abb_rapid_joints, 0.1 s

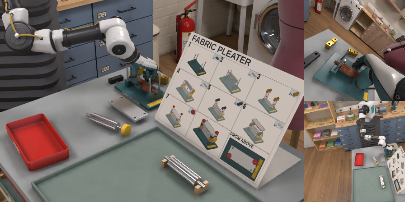R joints 11 34 90 55 -71 -36, 477 -374 41, 0 0 -100, 82 57 0, 20, tips 15 29 124, 23 65 125, 6 65 125, -10 40 59, -21 39 53. Torso joints 457. Base. Camera 429 -1702 786, 5 85 -52, 100 -6 0
MoveAbsJ [11.2,34.2,89.9,55.4,-70.6,-36.3], vmax, fine, tool0;
g_MoveTo 20.2;
Set_thumb [15.2,29.4,124.0];
Set_index [23.2,64.5,125.0];
Set_middle [5.6,64.7,124.8];
Set_ring [-9.5,40.0,59.0];
Set_little [-21.1,39.5,53.4];
Set_torso [456.9];
Set_base [0.0,0.0,0.0];

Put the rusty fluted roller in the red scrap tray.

MoveAbsJ [11.2,34.4,90.3,55.4,-70.8,-36.0], vmax, fine, tool0;
g_MoveTo 5.6;
Set_thumb [18.4,56.7,113.4];
Set_index [21.5,50.4,120.3];
Set_middle [5.3,51.7,119.2];
Set_ring [-10.5,41.7,56.6];
Set_little [-21.0,40.4,52.2];
